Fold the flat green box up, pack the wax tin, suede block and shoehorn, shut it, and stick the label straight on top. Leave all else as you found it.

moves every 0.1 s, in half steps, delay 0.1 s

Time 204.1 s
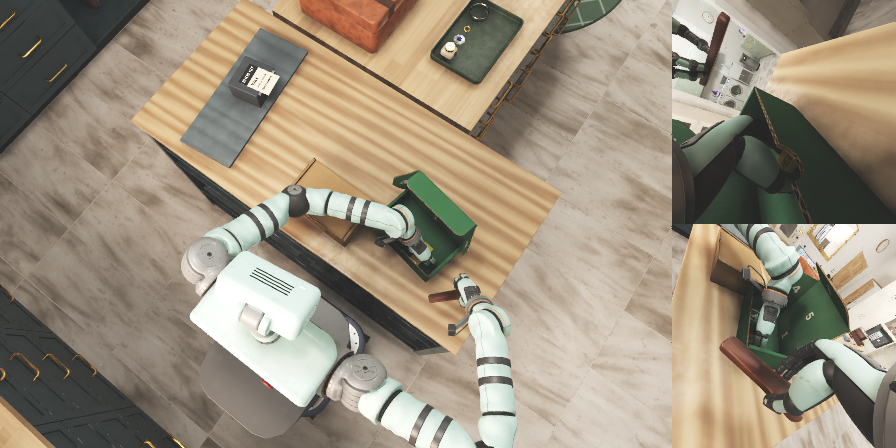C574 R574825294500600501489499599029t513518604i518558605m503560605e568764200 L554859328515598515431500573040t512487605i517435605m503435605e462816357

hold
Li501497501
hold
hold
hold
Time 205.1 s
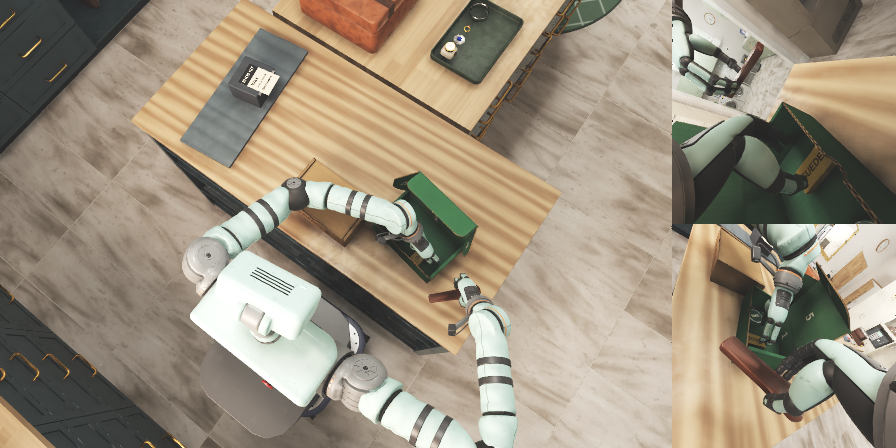C574 R574825294500600501489499599029t513518604i518558605m503560605e568764200 L553841326515598514430500572045t512490605i518431606m503432605e463806361

R477502530500520500500 L456432520488476497500t500505500
R472502539500524500500 L449454537484472499500
R473502541500524500500 L446474545484470499500
R472504539500524500500 L445482547483468497500
R474502538500524500500 L447482548481468498500e435514532
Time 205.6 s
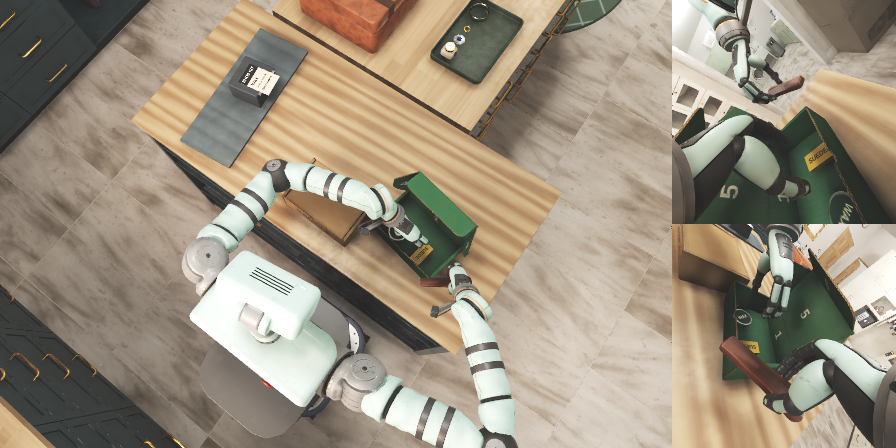C574 R568827303500600500508500600029t513518604i518558605m503560605e572768206 L541830335515599506415509552055t512494605i517427606m503427605e451803371

R474502538500526500500 L446484546482468499500
R474504538500526500500 L446484546484468499500
R473504537502524499500 L446482546483468497500
R473502537502524499500 L447482548483468497500
R474502538500526500500 L447482548482468499500
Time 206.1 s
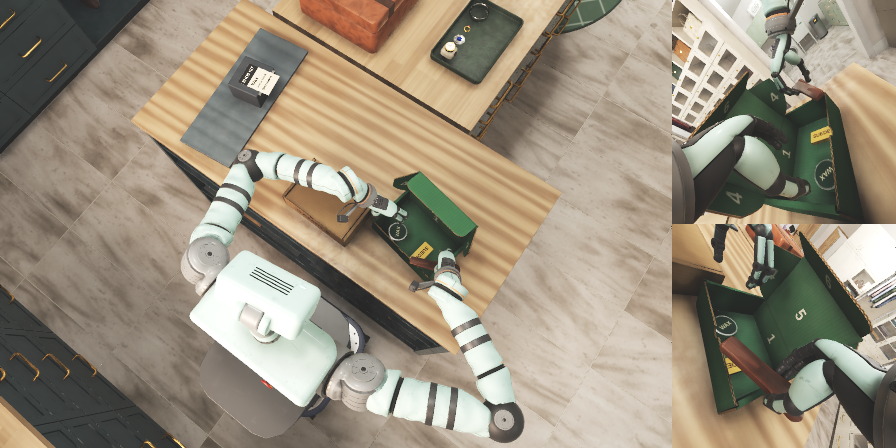C574 R561829315500600500534500594029t513518604i518558605m503560605e580777223 L525825349518598493403519518055t512494605i517427606m503427605e428805380

R474502538500526500500 L451476551482468499500
R474502538500524500500 L464458556486470498500
R474502538500524500500 L481442559488476497500
R473504537500524500500 L507426554491484500500
R473504537502524499500 L532418547
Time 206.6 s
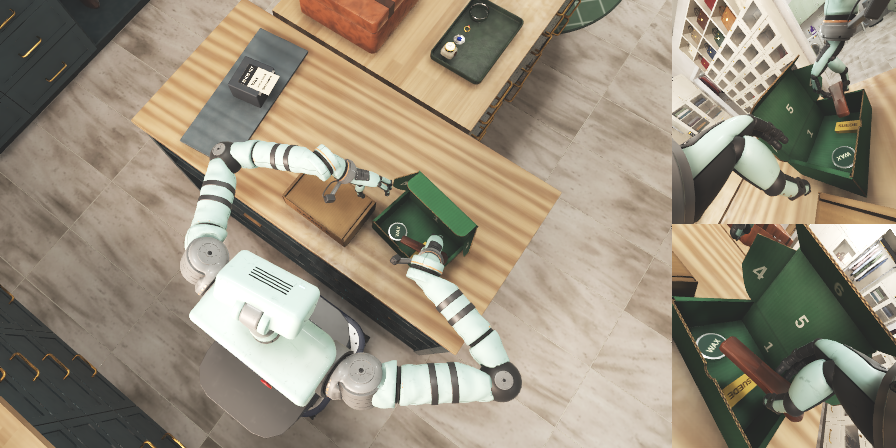C574 R555830325500600500553500585029t513518604i518558605m503560605e582781239 L518815363522596485403521492055t512494605i517427606m503427605e417801383

R477504537502524499500 L556424540500498500500
R477504537500524500500 L571438536
R475504538500524500500 L585468527
R474502534500522500500 L589494517
R482500519500514500500 L556504507
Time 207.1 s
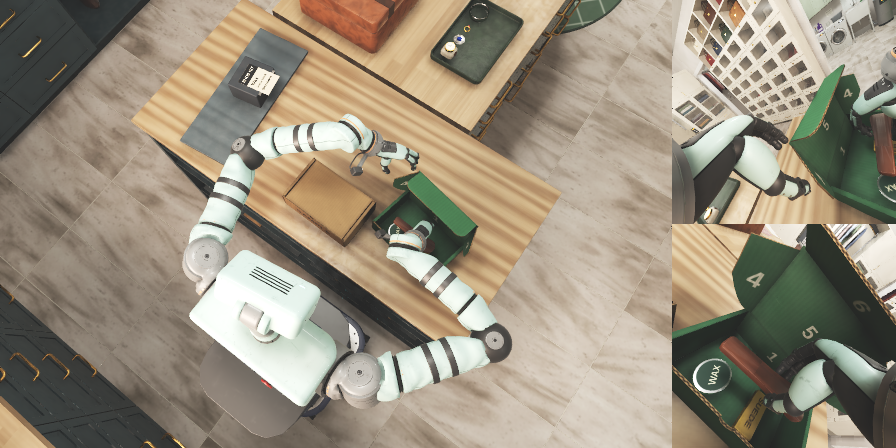C574 R547832337500600500573500569029t513518604i518558605m503560605e578783263 L539800374522596484403520490055t512494605i517427606m503427605e439789379

L517502499
R497494497502500499500
hold
hold
hold
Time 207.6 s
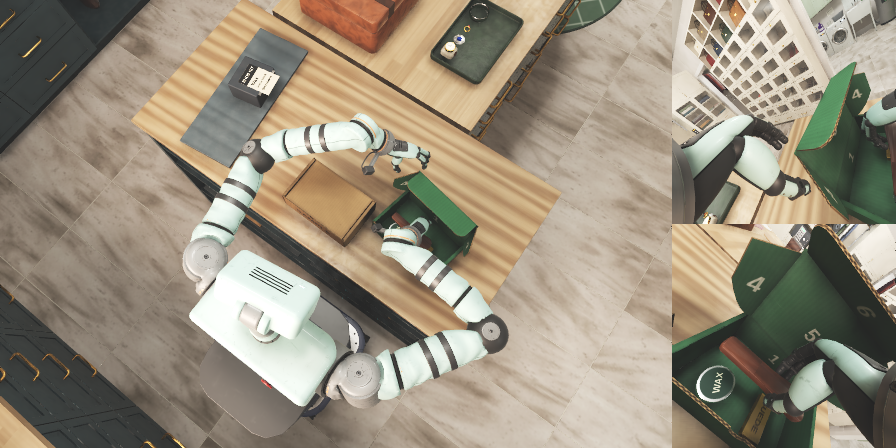C574 R547832337501600500574499567029t513518604i518558605m503560605e578782264 L542800374522596485403521490055t512494605i517427606m503427605e441789378

R501498502
R501498502 L499498498
R499498498
hold
hold
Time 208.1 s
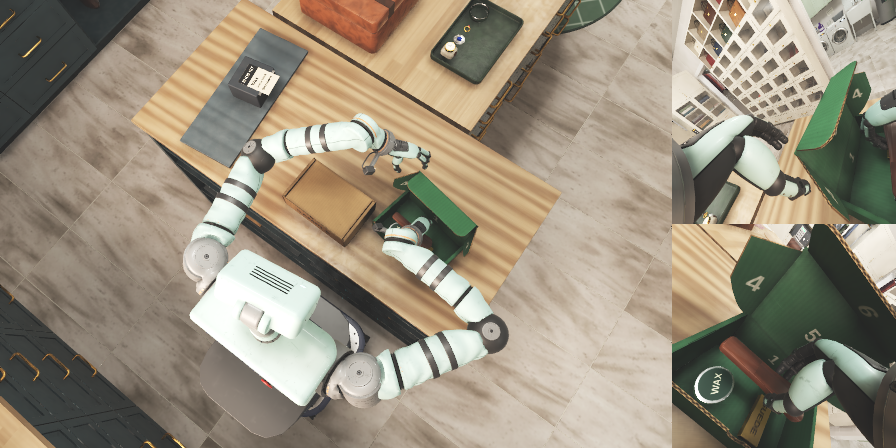C574 R547833338500600500574499567029t513518604i518558605m503560605e578783264 L542801374522596485403521490055t512494605i517427606m503427605e441789378

hold
R518522520506494495500
R535548539510486489500
R533564533510488489500
R523570520507492492500
R511570510
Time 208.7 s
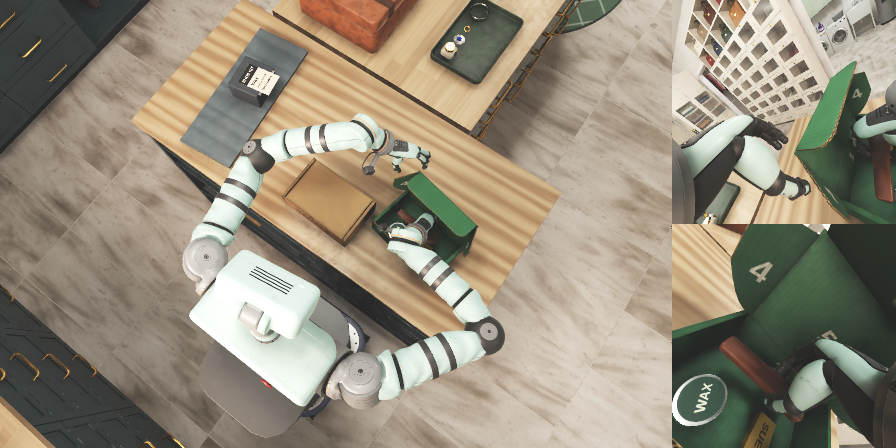C574 R554844345506600506569491572029t513518604i518558605m503560605e577795264 L542801374522596485403521490055t512494605i517427606m503427605e441789378

R503564503
R500546500502500499500e495526502
R499526498t500510498i499494499m501496499
R497514497t500503500i500498500m500499500
Rt500499500i501500500m500501500
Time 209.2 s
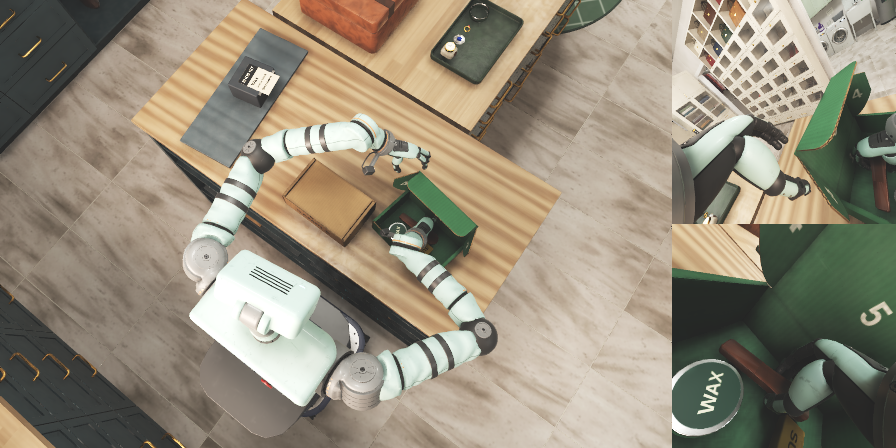C574 R555857346508599508568489573029t513518604i518559605m503561605e576801264 L542801374522596485403521490055t512494605i517427606m503427605e441789378

R499502498t500498500i500501500
Rt500497500i500503500m500503500
Rt500496500i500503500m500503500
Rt500495500i500504500m500504500
Rt500497500i500504500
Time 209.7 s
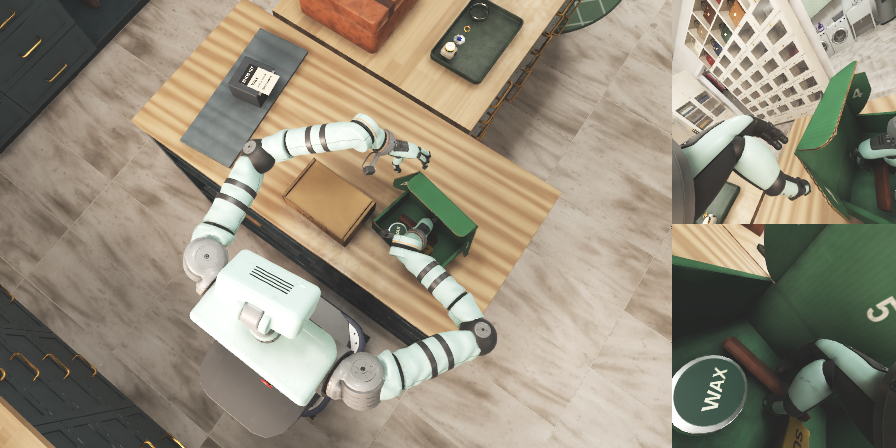C574 R555858346507599507568490573034t512515604i518561606m503563605e576801264 L542801374522596485403521490055t512494605i517427606m503427605e441789378

hold
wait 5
R497496499
hold
hold
R497462497
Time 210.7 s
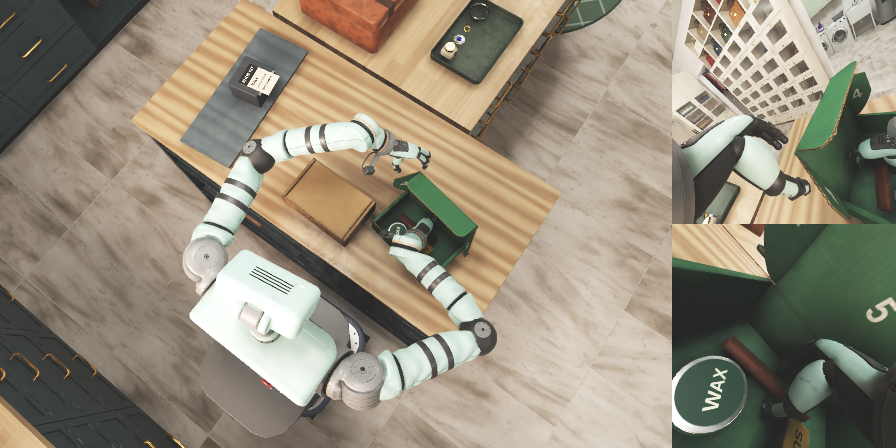C574 R555858346507599508568489573039t512513604i518565606m503566605e576801264 L542801374522596485403521490055t512494605i517427606m503427605e441789378

R494428492 L497496497
R486414480 L496496495
R482412466501498502500t500498500i500503500m500502500 L496496495
R491422447501490502500t500493500i500508500m500507500 L496496495499502498500
R502434433503480503500m500507500 L496496495
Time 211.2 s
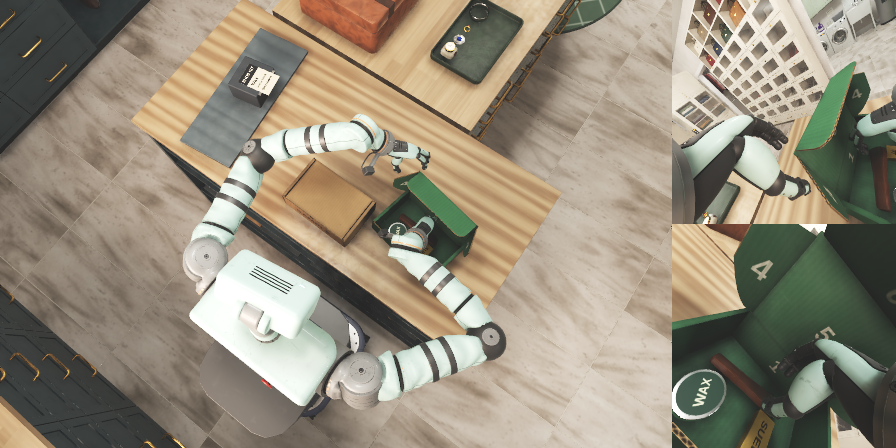C574 R553837338507599509565489575044t512511604i518568606m503568605e580789257 L542801374523596484403521490055t512494605i517427606m503427605e440789378

R514452430505472506500
R521468431505468506500
R526478436507466506500
R526482437508464507500
R527480439508464507500
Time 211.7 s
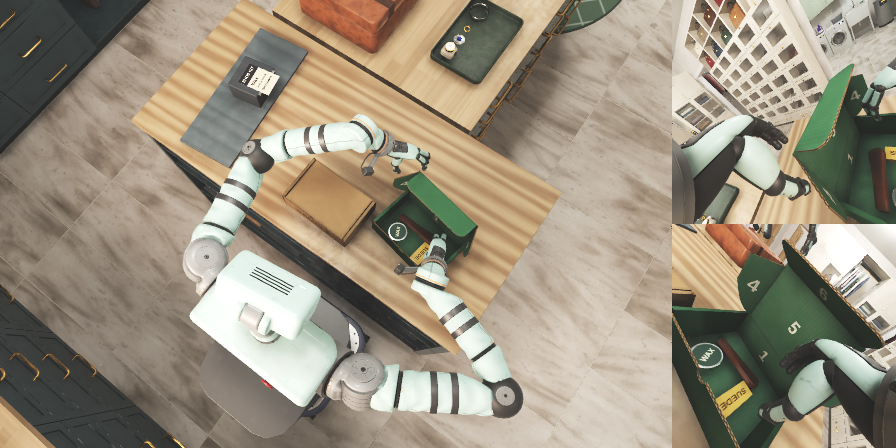C574 R558828320497599516540487590054t512506604i518573606m503573605e580779224 L542801373523596484403521490055t512494605i517427606m503427605e440789378

R527480439507464506500
R527478439507464506500
R531472442507466506500
R540454453507472506500
R548434471509482505500
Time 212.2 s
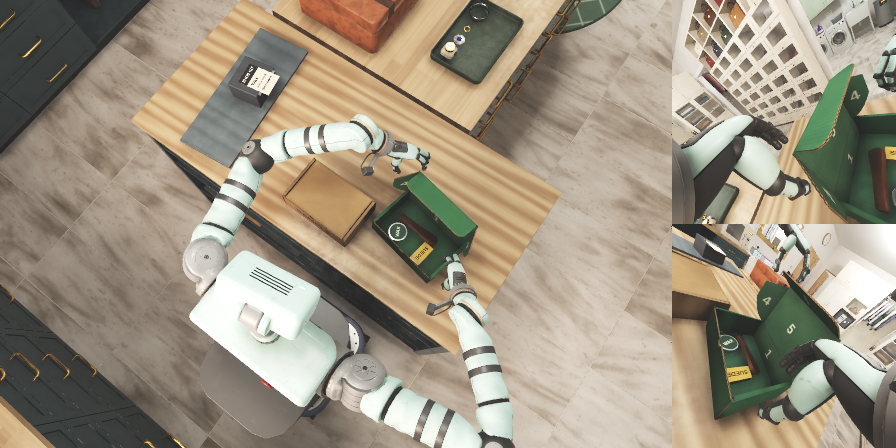C574 R566822306487597519513482598054t512506604i518573606m503573605e571768205 L542800373523596484403521490055t512494605i517427606m503427605e440789378

R547418503506498504500
R541414532502510504500
R538424553501516502500
R536440569502516499500
R532470584501510497500e543526584
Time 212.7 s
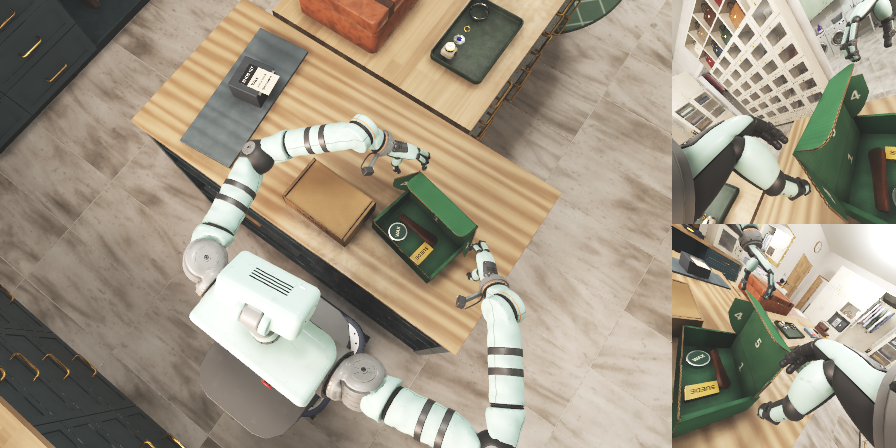C574 R579802313485596524517479596054t512506604i518573606m503573605e571765205 L542801373523596484403521490055t512494605i517427606m503427605e440789378

R525496588
R511502557499502498500
hold
R495498498
hold
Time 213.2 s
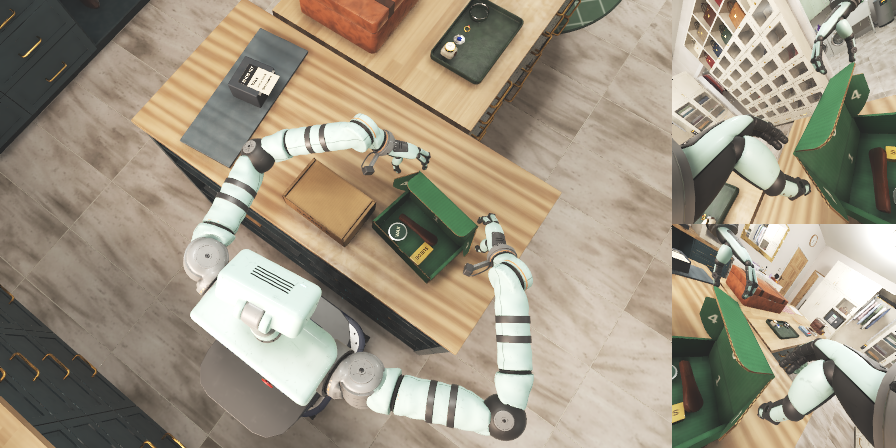C574 R584800327486596523520479596054t512506604i518573606m503573605e578770221 L542801374523596484403521490055t512494605i517427606m503427605e440789378

hold
hold
R497500503 L496498502
R497500503 L495498502
hold
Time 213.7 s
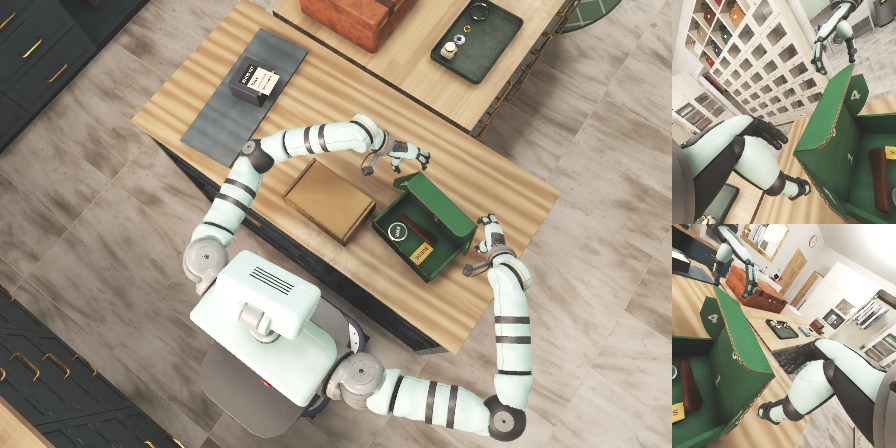C574 R584801327487596524520479596054t512506604i518573606m503573605e578771221 L542801374523596484403521490055t512494605i517427606m503427605e440789378

hold
L497496497
hold
R496508502 L499510498
R494530505 L501532497
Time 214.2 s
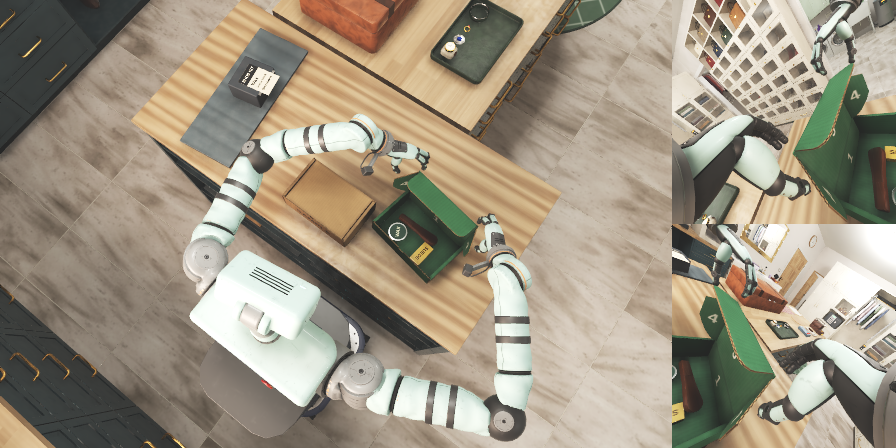C574 R583802327487596524520479596054t512506604i518573606m503573605e579771222 L542802374523596484403521490055t512494605i517427606m503427605e440790378

R488542508502500499500t501503500m500499500 L502542490t500499500i500499500
R480538509504500498500t501507500i499497500m500498500 L503540483501498497500t501495500i500501500m500502500
R469526510507500497500t500503500i500499500m500499500 L505528472504500494500t500498500i501500500
R459512512509498496500t499500500i500498500m500499500 L505516463505502491500t500497500m500501500
R458510508508498494500 L501514460504500489500t499492500i500503500m500501500
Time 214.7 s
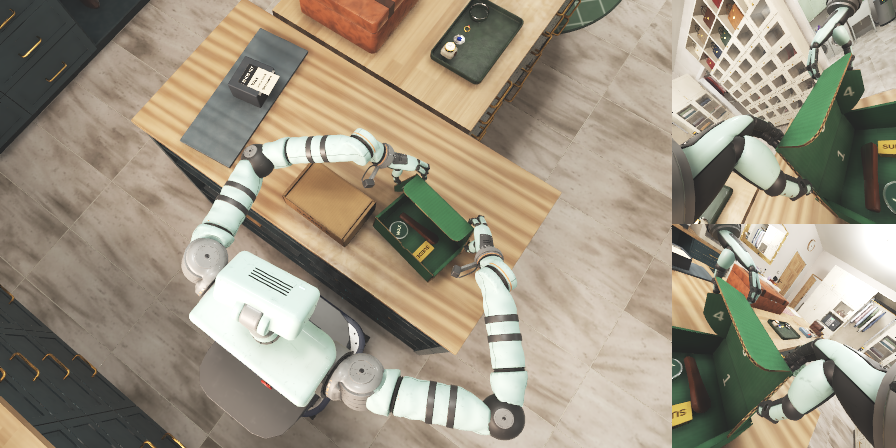C574 R578810329488595527519475595051t513508604i518572606m503572605e579774222 L543810368525596486403524491055t514495605i518427606m503428605e440795378

R462512498509500491500i500499500 L494514463508500488500t499487500i500506500m500502500
R465516485510500489500 L482520466510502489500m500503500e480536500
R465518476508500488500t501501501 L472524469511502491500t499488499i500506500m500503500
R466522474508500488500t502502501 L468524468511500491500t501494499i500506500m500503500
R469526475508500488500 L469528470513500490500t501497500
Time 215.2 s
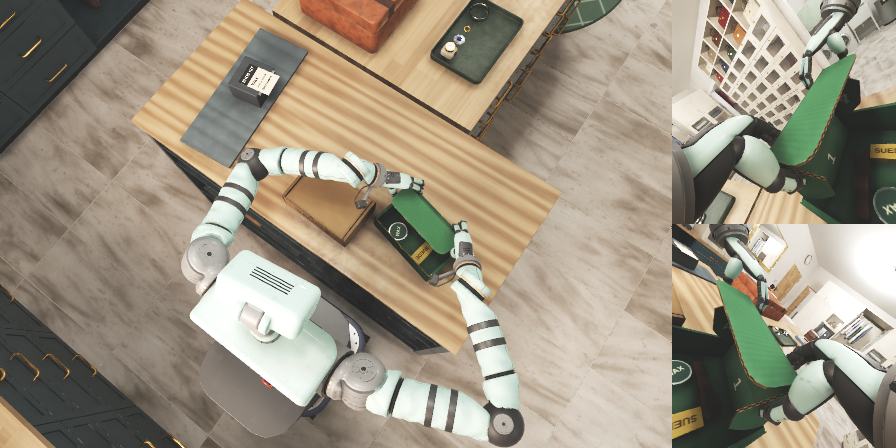C574 R569815327497594535516466593052t511506605i518571606m503571605e578774218 L540815360534594494406534493044t513486604i517428606m503431605e435803378

R471530476508502488500 L472532473513500490500t501500500i501504500
R473532479509504487500 L474534477511498491500t501501500i501503500
R480524485508502490500t502499500 L479528483507498492500i501502500m500499500
R490510493t501503500i500497500m500498500 Lt502500500
Rt501508500i500495500m500497500 L496502495t501500500i500501500
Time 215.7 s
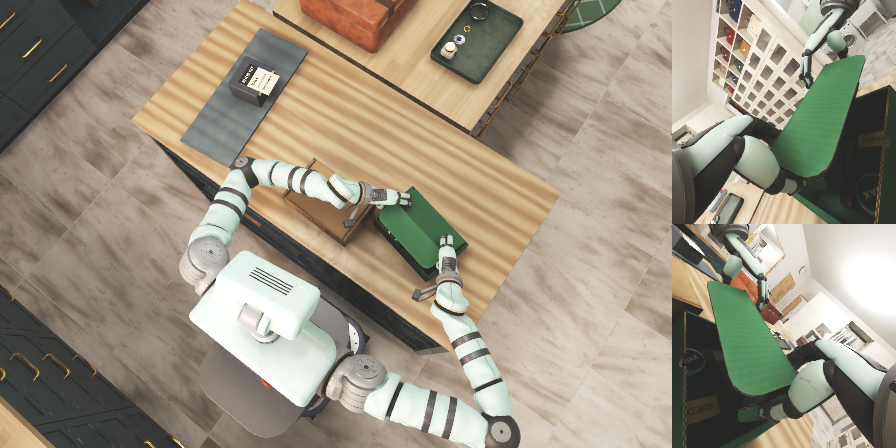C574 R563823322508590542513457589051t512506605i518570606m503571605e577778213 L534823354543590503410543496045t512488604i518429605m503432605e427814377

Rt501510499i500494499m500496499 L497500497501500502500
Lt501500500
Ri500495499m500496499
Rt501503500i500495500m500497501
Rt500501500i500496500
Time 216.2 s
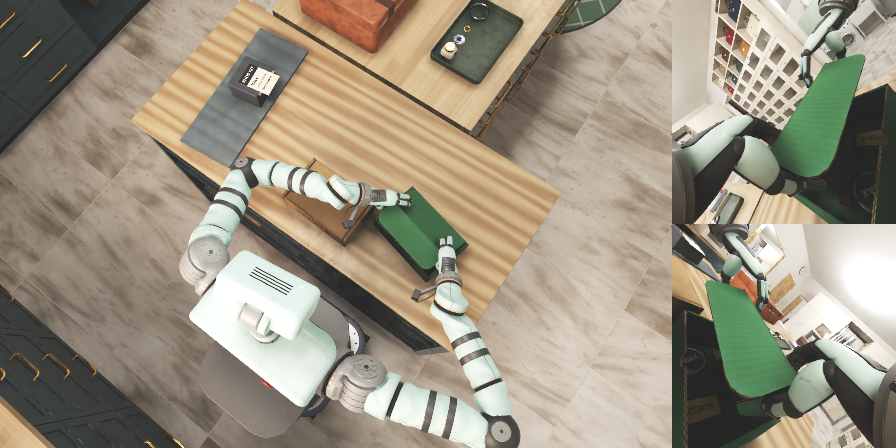C574 R563823322507590542513457589041t512513604i518567605m503566604e577779213 L534823354542591504409542496047t512489604i517428605m503432605e428814377

R497494497i500497500
Rt500501500
Rt500501500i500498500 Lt501500500
hold
Rt501501500i500499500
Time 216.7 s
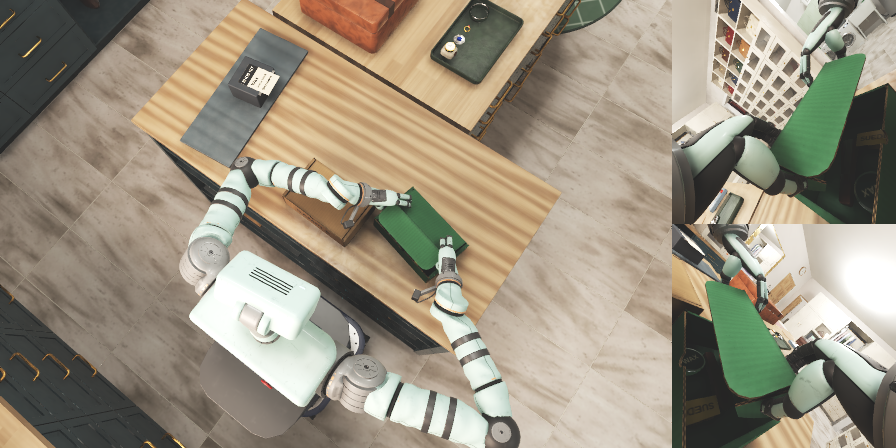C574 R563823322507590542513457589042t512511605i518567605m503565605e577778213 L534823354542591504409542496047t512490604i517428605m503432605e428814377

Rt501501500
Rm500501500 L496494502i500501500
Rt501501500 L482480515t501500500
L467462524t500501500i500499500
L464442503499498503500t500501500i500498500m500498500
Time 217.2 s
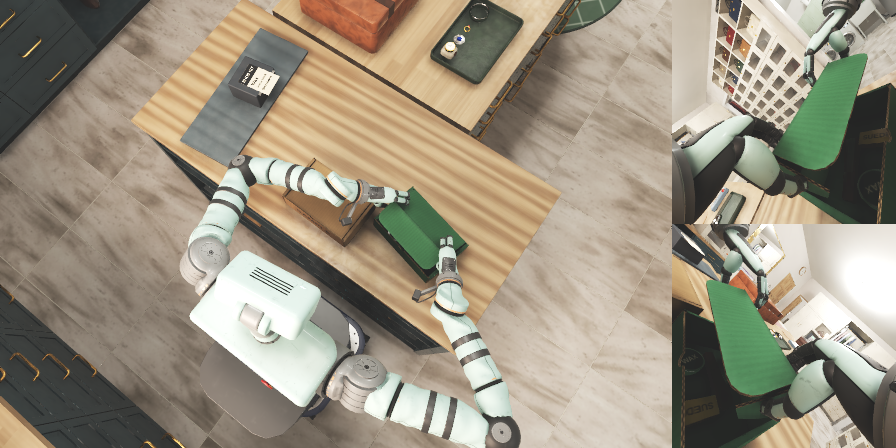C574 R563823322507590542513457589043t512510605i518567605m503565605e577778213 L530819357542591504409542496048t512490604i517428605m503432605e424811379

L470430474499498507500t500504500i500497500m500496500
L498448452497494517500i500499500m500496500
L527472439495488528500i500501500
L543488436495486533500
L547498439495488533500
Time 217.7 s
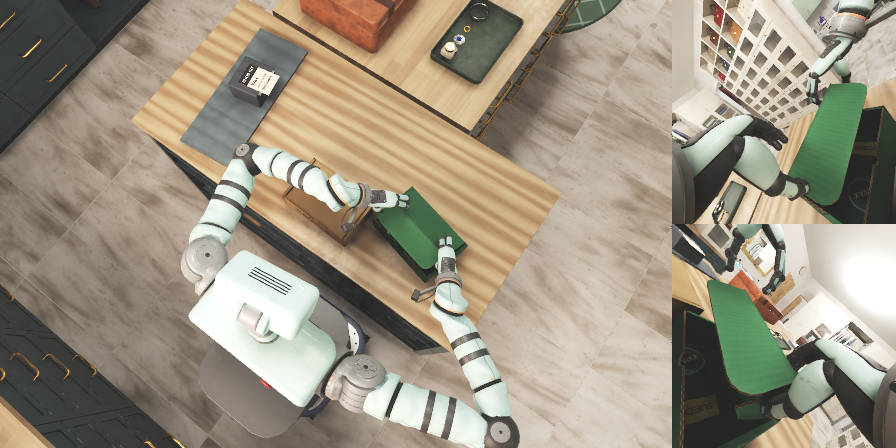C574 R563823322508591542514458590044t512510605i518567605m503566605e577778213 L532809345523597503404523487054t512494604i517427605m503428605e439793378

Rt501501500 L545512453495490528500
R498494496i500499500 L540524468497490521500
R511484486497498499500t500501500 L531536490497494512500
R527478481496492500500t500499500i500501500 L521540508
R532488507492482502500t500498500m500502500 L509526509
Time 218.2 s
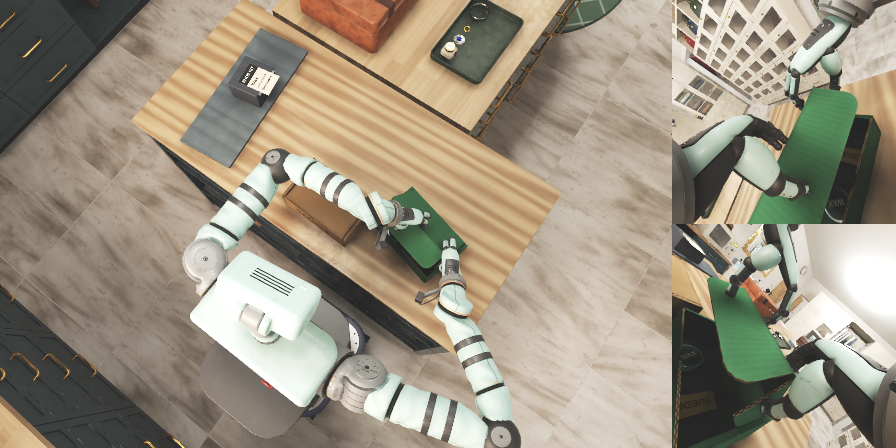C574 R567821319506591540511459591043t512510605i518567605m503566605e575774210 L543817338505600501402505480055t512495604i517427605m503428605e454790371

R533502538486474504500i500503500m500505500 Lt500499500
R534510555485470505500 Li501501500
R534512559486468504500t501499500i500502500 Lt500498500
R529512559486466502500
R526512556486466502500
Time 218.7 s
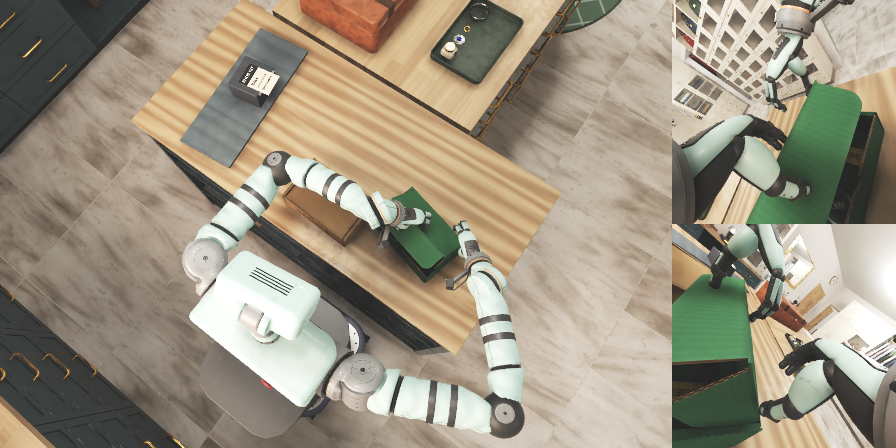C574 R576824333493596527486472595049t512508605i518570605m503570605e581779227 L543818339506600501402506480055t513495604i518427605m503428605e455791371

R522516554486468504500 Lt500497500
R517520552486470504500 Li500501500
R506528548486472504500
R496538539488474503500 Lt499497500
R487540530490478502500
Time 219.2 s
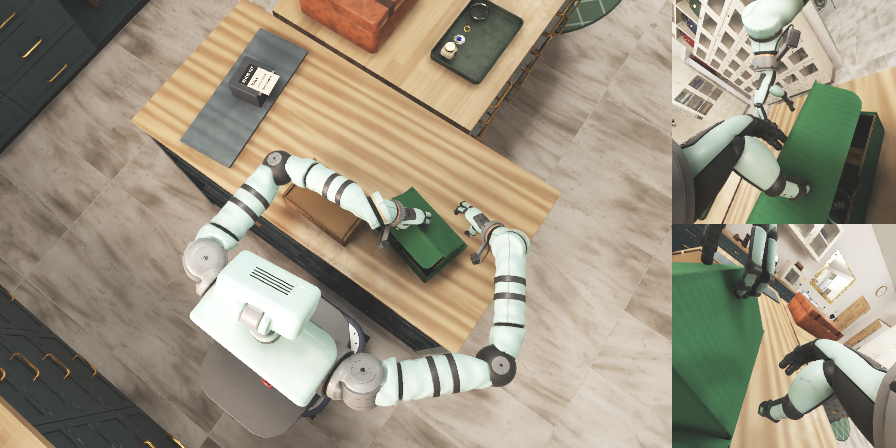C574 R580831345483598512461482590049t513508605i518570605m503570605e582788247 L543818339506600501402506480055t513495604i518427605m503428605e454791371

R482540524489482501500
R481540520491482500500
R480538518494484501500
R481530511496490500500 Li500502500
R481520502497496499500
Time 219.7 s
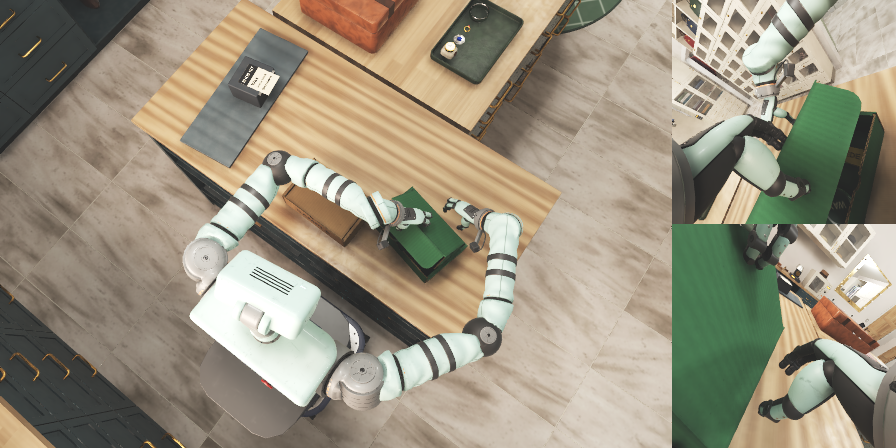C574 R576843351480598501446488583049t513508605i518570605m503570605e577796263 L543818339506600501402506480054t513494604i518427605m503428605e454791371

R480514496
R481510493500500500500
R488502497
hold
Lt500498501i499502501
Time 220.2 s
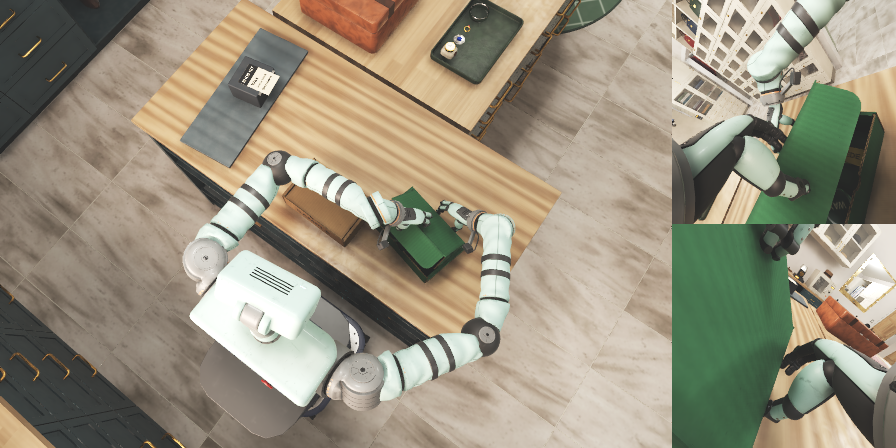C574 R572846351480598500445489583050t512508605i518570605m503570605e577798263 L543818339506600501402506480054t513494604i518427605m503428605e454791371

hold
L496500500501500497500t500498500i500502500
L493506499503500488500t500494500i500504500m500502500
R497498499 L492512497506500475500t500492499i500505499
L490516498506502469500i500505500
L490518498506502469500i500505500m500502500
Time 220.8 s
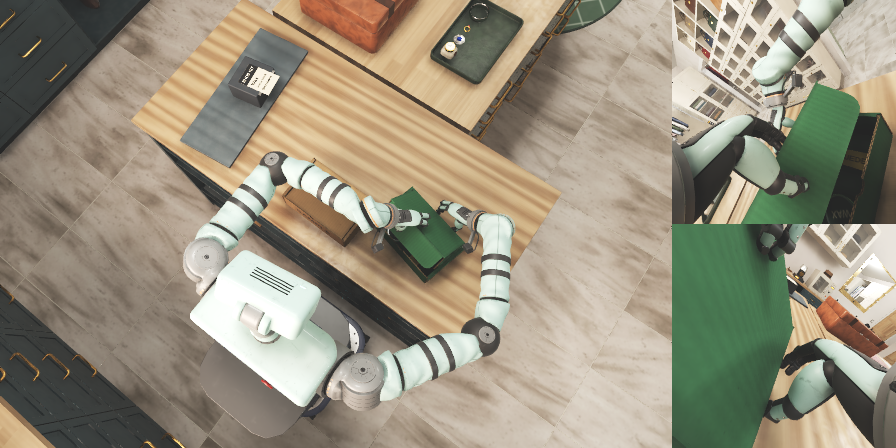C574 R572847351480598500445489583050t512508605i518570605m503570605e577798263 L543820339518598504404519480049t512490605i517429605m503429605e452795372

L496524500504500476500t500494500i500506500m500503500
L501530502502500486500t500496500i500505500m500503500
Rt501501500 L503534501502500490500t500497500i500503500
L500536500t500498500i500501500
L494538496t500499500
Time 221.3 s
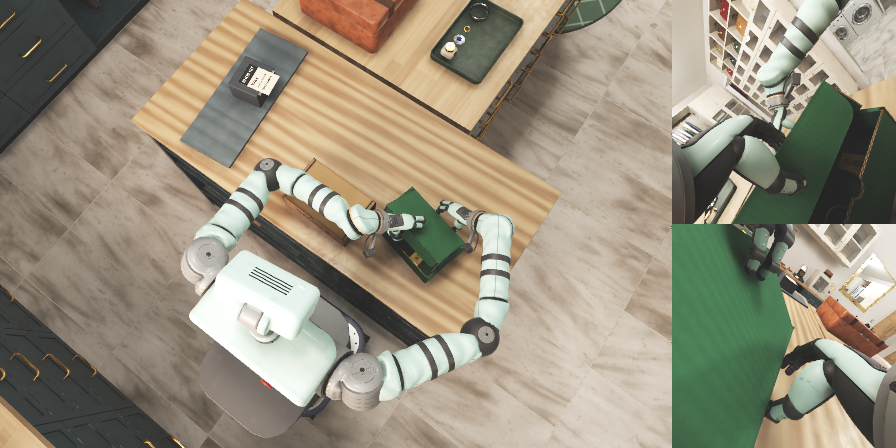C574 R572846351480598500445489583050t512508604i518570605m503570605e577798263 L543829339534594507408535482044t513489604i517432605m503432605e445809372

L492534493499500503500i500499500m500499500
L493522494t499499500
hold
hold
hold
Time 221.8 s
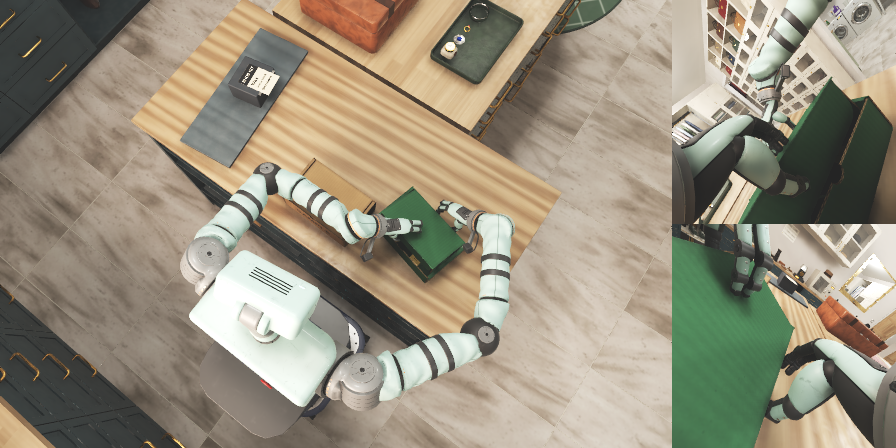C574 R572846351480598500445489583049t512508604i518570605m503570605e577798263 L541833338534594506408534481049t514492605i517430605m503431605e444812372

L496508495498502510500t499498500i500501500
Rt502500500 L491514491498502519500t500499500i501500500
L489510490496500526500t500501500i500499500m500499500
L490504492494500531500
L490502492493500532500t499501500i500499500m501500500
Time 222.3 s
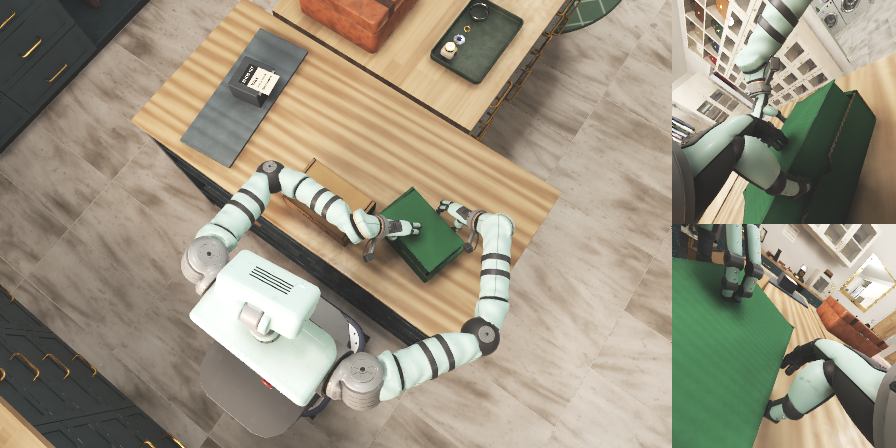C574 R572847351480598499445489583050t513508604i518570605m503570605e577798263 L539836336520598504404520481053t514494605i517428605m503429605e446809372

Rt500501500 L492504493493500532500
Rt499500500 L492510493494500531500t500506500i500494500m500494500
L490514493495500528500t499505500m500493500
L493514494495500518500m500494500
L497510497m500496500
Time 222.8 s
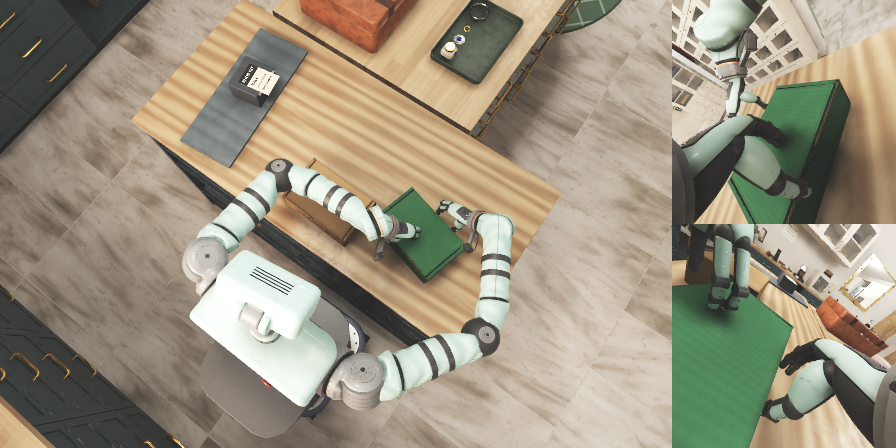C574 R572847351480598500445489583049t513508604i518570605m503570605e577798263 L537839334492600498402491480063t513498605i517423605m503423605e454801369

hold
hold
L498502501501502502500m501498501
hold
L497500499500500500500
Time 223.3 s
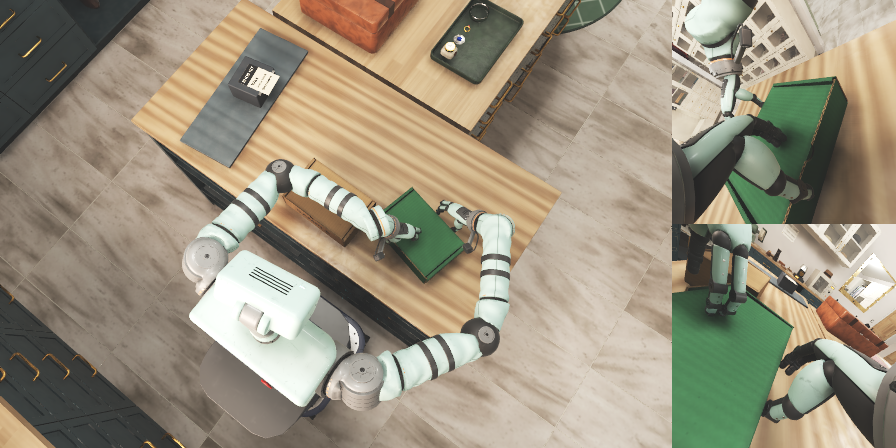C574 R572846351480598500445489583049t513508604i518570605m503570605e577798263 L537840334490599498402490481065t513499605i517422605m503422605e454801369

hold
hold
R505466496 L492468510501502502500t500498500i501503500m500502501
R513438490t500503500i500497500m500497500 L481438526502504505500t500493499i501509500m500508500
R509430481498502496500t500505500i500495500m500495500 L462448552504510509500t500489500i500513500m500512500
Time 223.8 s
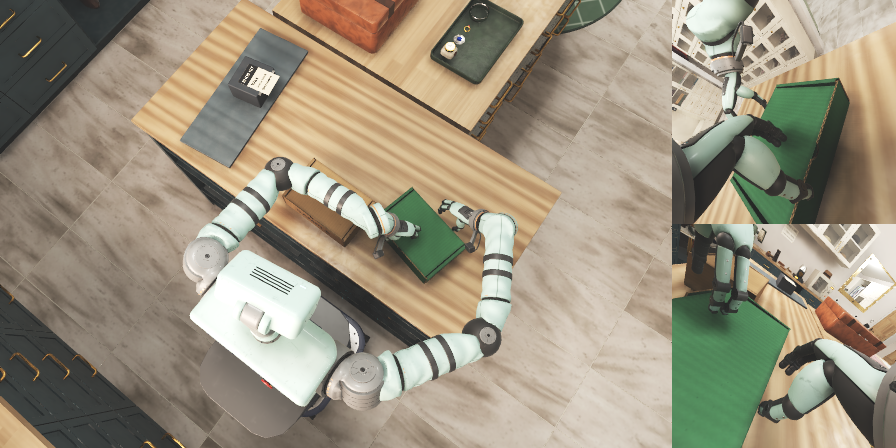C574 R574840350480598500445489583049t513508604i518570605m503570605e578795262 L535834337488599499402489482059t513497605i518425605m504424606e453796371

R503438468494506492500t500505500i500495500m500495500 L446472573506514513500t500489500i500513500m500512500
R492454453492510486500t500505500i500495500m500495500 L440484585507514515500t500489500i500505500m500511500
R483472439492514482500t500504500i500495500m500495500 L439486587507514515500t500497500i500505500m500505500
R481480434492516482500t500504500m500497500 L440488585509516516500t500497500m500504500
R477486431489516481500t500503500 L442488584509516516500t500501500i500501500m500501500
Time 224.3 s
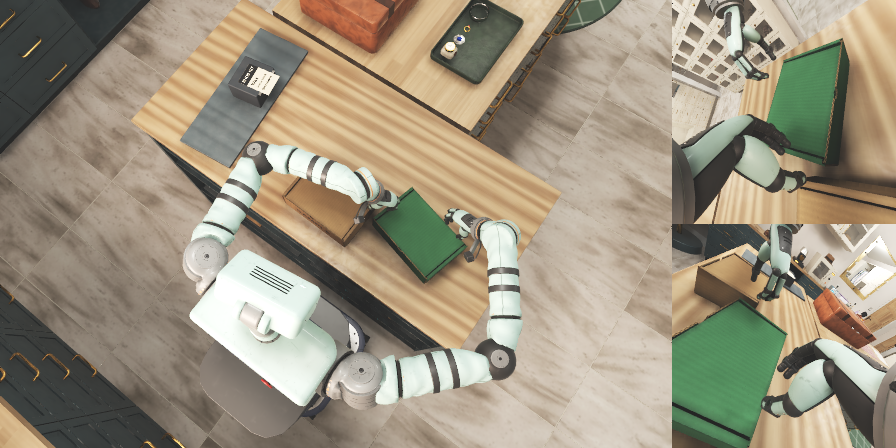C574 R573830336493600495454502589034t513515604i518562605m503562605e582783246 L519829360476597508403477495035t513485605i518438605m504438605e438791379

R477488431489516481500t500501500 L442488586509514516500t500496499i500502499m500503499e458496515
R480490437490516483500t500502500i500498500m500499500 L441488587509514516500t500498500i500501500m500501500
R487492462492510488500t499501500i500501500 L440490585507516516500t500498500m500501500
Ri500501500 L440490585507516515500t500495500i500504500m500502500
R497498499i500501500 L441492587509514516500t500499500i500500501m500499500
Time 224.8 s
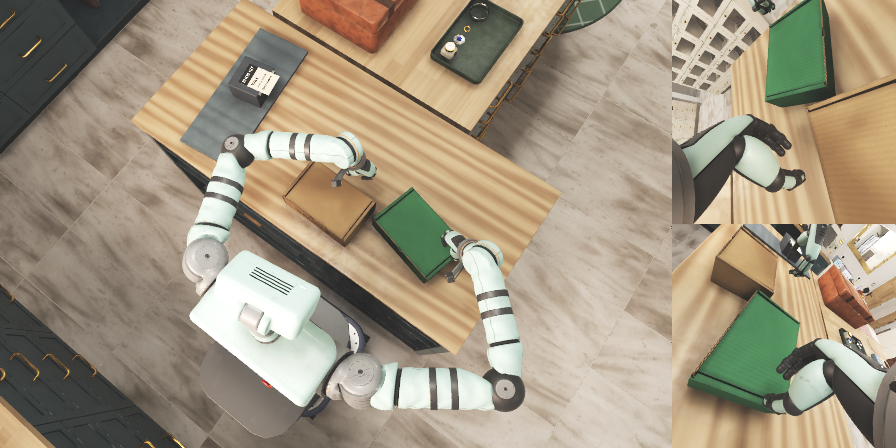C574 R570828323506599488465513593031t513517605i518562605m503561605e581776235 L503826385465592520407463507029t513482604i518440605m504440605e425789383

L440492585509514516500i500499500m500499500
Rm500501500 L439492583509516516500
L438494581509516516500
L438496581508514514500
R497496499 L436496582508514514500
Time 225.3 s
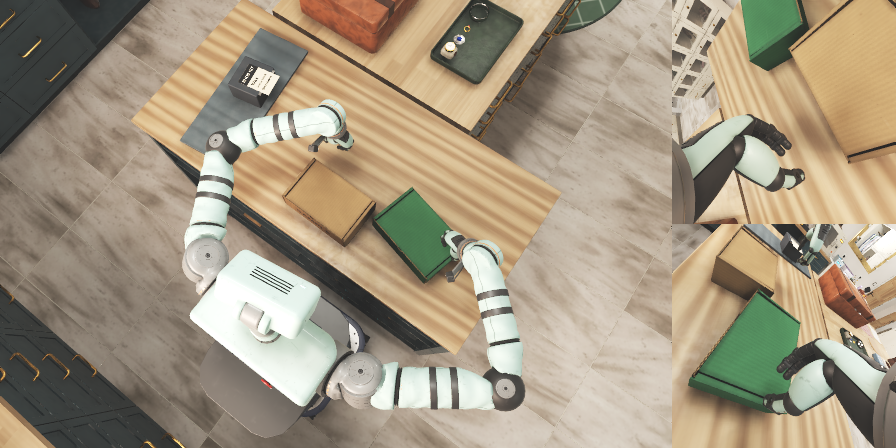C574 R570828323505599488465513593032t512517605i518562605m503562605e581776235 L487825407457585531415450516030t513482604i518439605m504439605e418788384

L436496582509516516500
L436498582509516516500
L438498581509516516500
L438498581511516515500
L436498582511514515500
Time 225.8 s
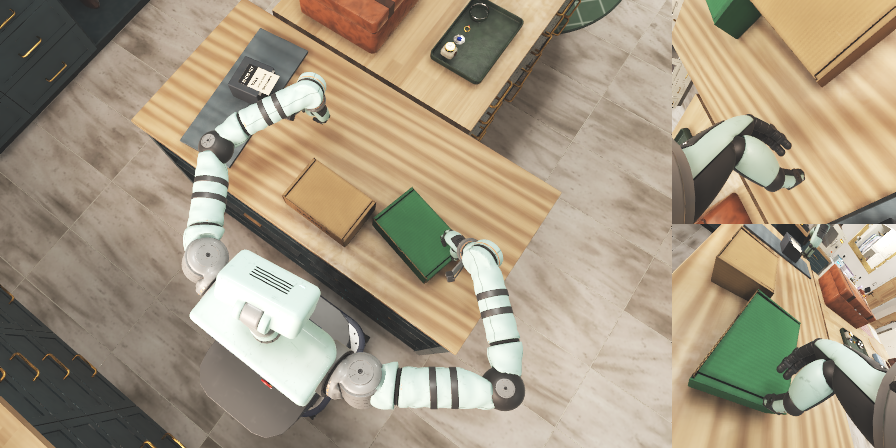C574 R569828323505599488465513593032t512517605i518562605m503562605e581776235 L468825434451574546427436525030t513482604i518439605m504439605e412788384

L435498580509514516500
L437498579509516516500
L439502578511516515500
L447520566511512515500
L459542550509510516500
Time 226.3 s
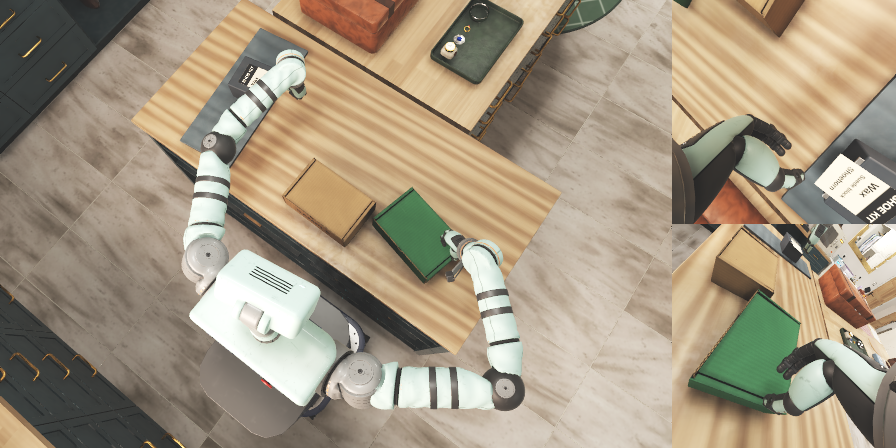C574 R569828323505599488465514593032t512517605i518562605m503562605e581776235 L451827456448563558440425528030t513482604i518439605m504439605e415789384

L474560530509506516500
L487566510508502514500
L496542500
L500512496503500501500
hold
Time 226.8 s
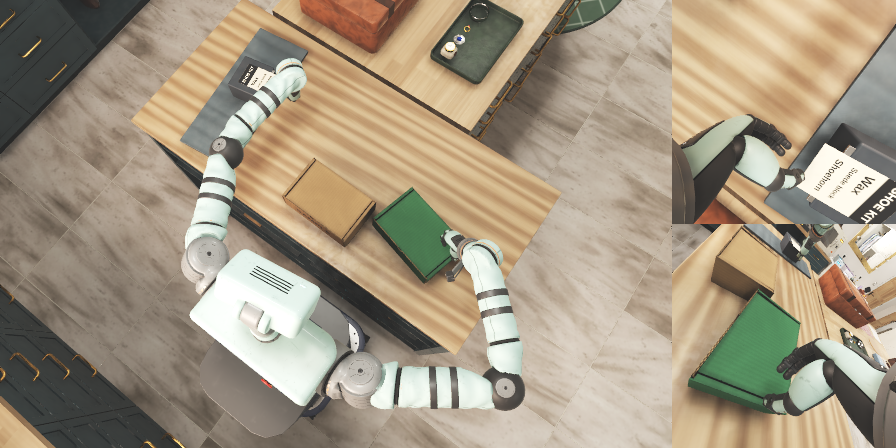C574 R569828324505599487465514593032t512517605i518562605m503562605e581776235 L447840461444555562448418526030t513482604i518439605m504439605e418795383

hold
hold
hold
L500496496
R499498498 L499494494
hold
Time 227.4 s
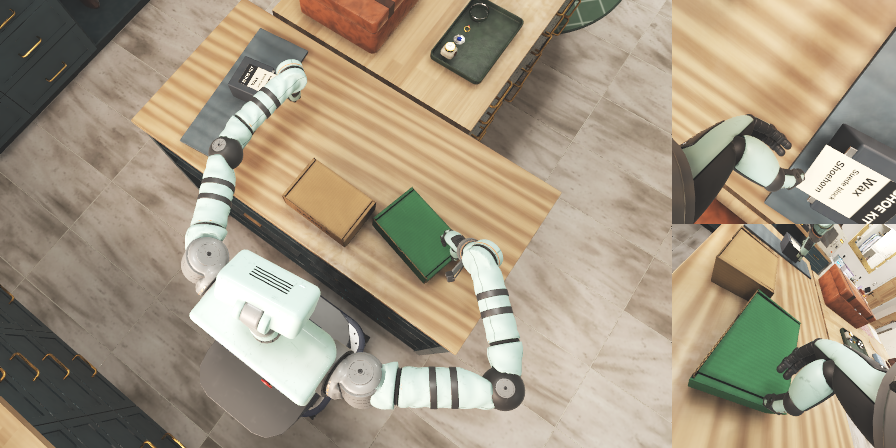C574 R569828323505599488465514593032t512517605i518562605m503562605e581776235 L447840460444555562448418526030t513482604i518439605m504439605e417795383

hold
hold
L480496505
L462496513503502501500t500495500i500502500m500502500
L462496513t500498500
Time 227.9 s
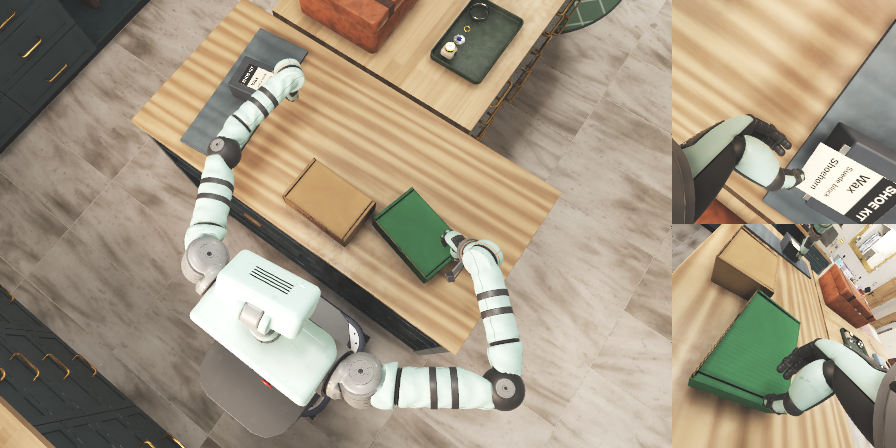C574 R570828323505599488465513593032t512517605i518562605m503562605e581776235 L443839462444554563449418526029t513481604i518440605m504439605e415795384

L467494510500500500500t500496500i500504500m500505500
L478496506t500496500i500504500m500505500
L491496500i500504500m500505500
L497496497t499496500i500504500m500505500
Lt499500500i500501500m500501500
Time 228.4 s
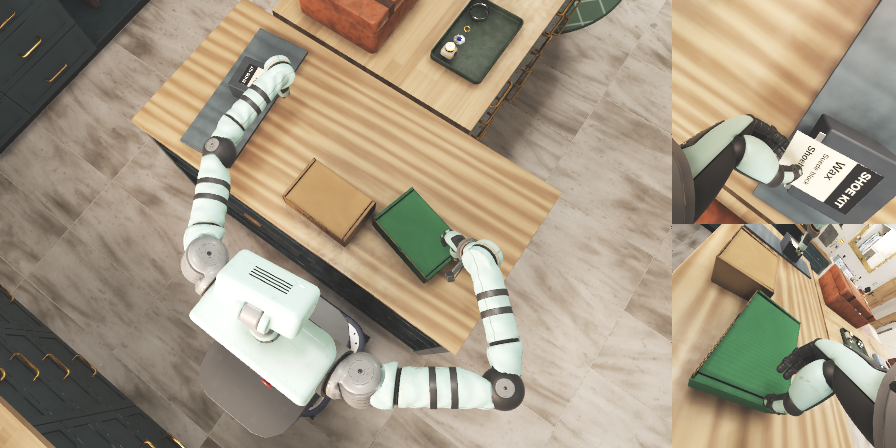C574 R569828323505599488465514593032t512517605i518562605m503562605e581776235 L438839464444554563449418526017t513475604i518445605m504446605e413795384

Lt500495499i500503499m500502499
Lt500499500i500502500m500502500
Lt500496500i500503500m500505500
Li500503501
Lt500496500i500504500m500505500
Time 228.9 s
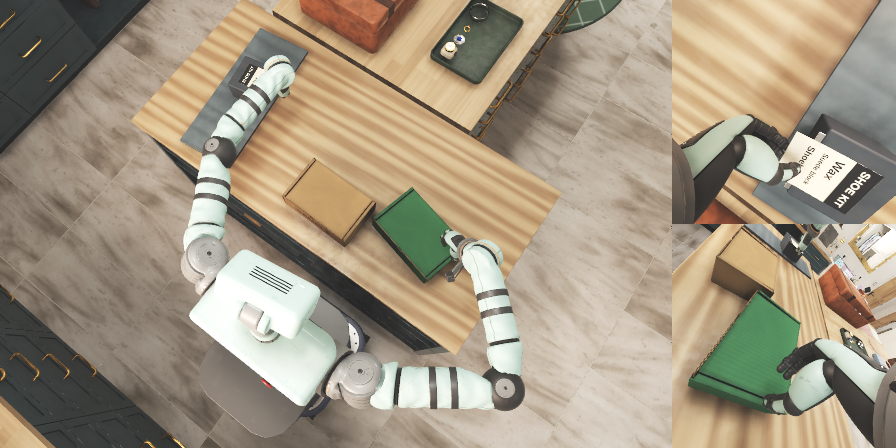C574 R569828323505599488465514593032t512517605i518562605m503562605e581776235 L438839464444554563449418526010t513472604i518448605m504450605e413795384

Lt500496500i500505500m500505500
Lt500496500i500505500m500505500
Lt500496500i500505500m500505500
Lt500501500i500505500
Lt500496499i500502499m500501499
